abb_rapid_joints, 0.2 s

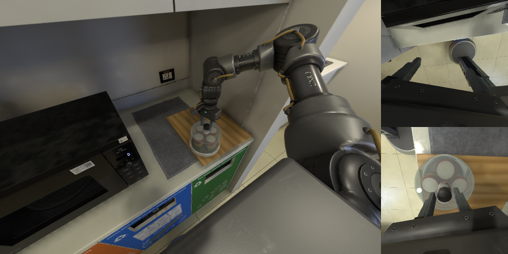R joints 111 48 -126 107 -67 8 -139, 493 -373 1084, 0 0 -100, 96 28 0, 44. L joints 155 49 -123 135 -77 41 149, 351 330 1320, 0 0 -100, -34 -94 0, 110. Torso joints 888. Base. Head -32 46. Camera 119 -42 1585, 59 -37 -72, -53 -85 0
T_ROB_R: MoveAbsJ [111.1,47.7,-125.5,107.5,-67.3,7.6,-139.1], vmax, fine, tool0;
T_ROB_R: g_MoveTo 44.0;
T_ROB_L: MoveAbsJ [154.8,49.4,-122.7,135.2,-76.5,41.5,148.8], vmax, fine, tool0;
T_ROB_L: g_MoveTo 110.0;
Set_torso [887.6];
Set_base [0.0,0.0,0.0];
Set_head [-31.9,46.0];

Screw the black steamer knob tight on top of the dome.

T_ROB_R: MoveAbsJ [111.0,47.7,-125.5,107.4,-67.3,7.5,-138.7], vmax, fine, tool0;
T_ROB_R: g_MoveTo 24.0;
